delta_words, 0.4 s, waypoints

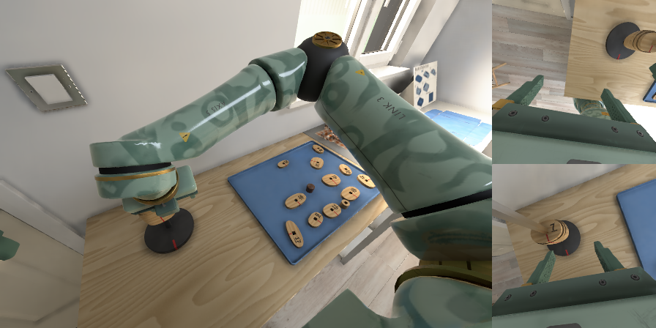R -168 315 227, -20 89 41, 90 0 44, 74. L -364 222 56, 0 100 0, 88 0 47, 110. Base. Head -28 42. Camera 520, 0 67 74, 100 0 0

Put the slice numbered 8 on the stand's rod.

R right 84 down 12 away 64 tipnear 22 cw 19 tipright 7 L right 0 tipaway 0 B500500500
